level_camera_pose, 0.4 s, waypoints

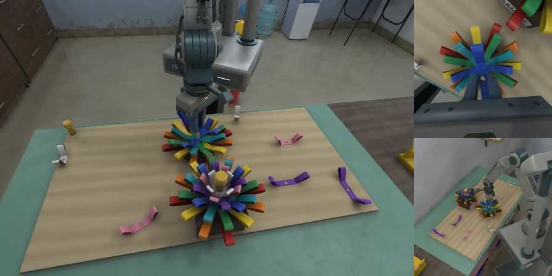R -10 431 442, 0 100 -1, -63 -1 -78, 18. Base. Camera 545, 3 74 68, 100 -4 0
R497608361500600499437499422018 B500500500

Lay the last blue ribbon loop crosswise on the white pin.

R498610361500600500440500420013
